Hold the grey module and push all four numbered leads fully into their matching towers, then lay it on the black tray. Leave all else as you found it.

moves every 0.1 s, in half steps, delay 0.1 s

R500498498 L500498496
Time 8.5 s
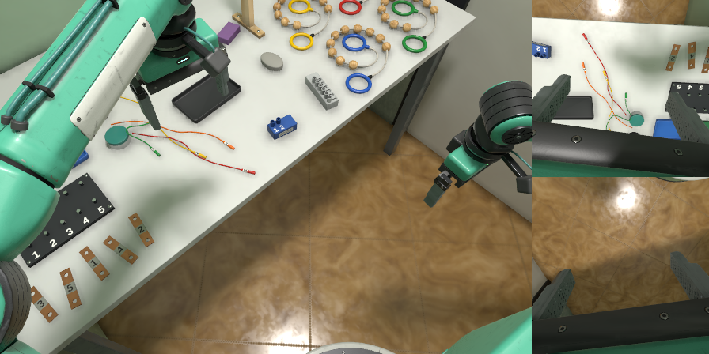C559 R588666338500600501417500444110e679627327 L469618347500600500418500443110e438577261

L500500498
L502506500501502494500
L506516501504504485500
L509528505505506475500
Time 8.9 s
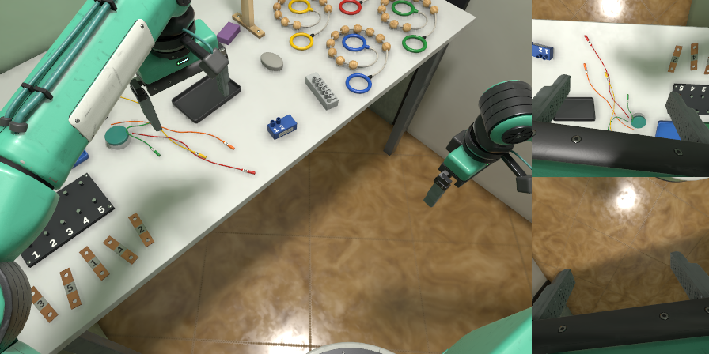C559 R588666339500600501417500444110e678627328 L469619348503600500417503444110e437578261

L511536507506508467500
L513542508509510459500
L513544508514508452500
L509542509516504448500
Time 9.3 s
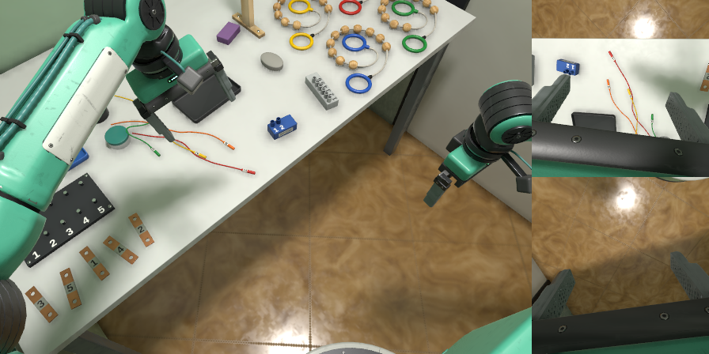C559 R588666339499600501417500444110e678627328 L472628350530595505418528450110e429589260

L501536508519500445500
L493532509521496445500
L481528506523492445500
L467524506524488447500
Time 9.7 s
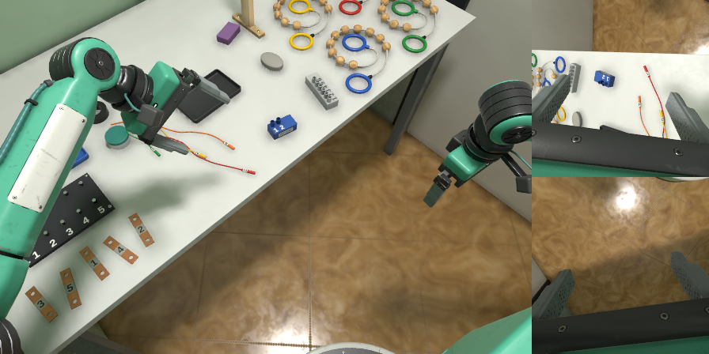C559 R587666338500600501417500444110e679627328 L472636353565574518438566456110e418610254

L454520504522482451500
L496498497502500500500
R498496496 L498500496
hold
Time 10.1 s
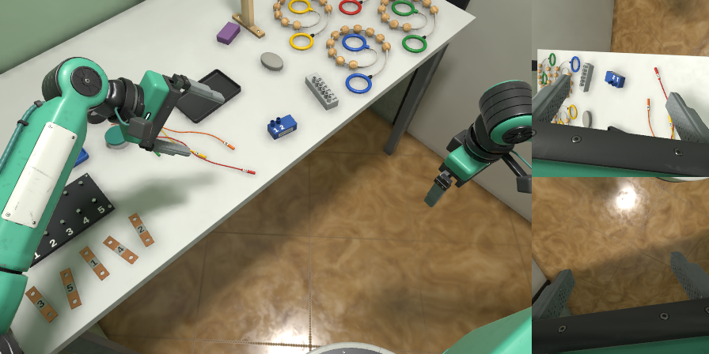C559 R587666339499600500418500443110e678629328 L471637353570568522444571458110e415617251

L498498496
hold
L502498498
L506498503
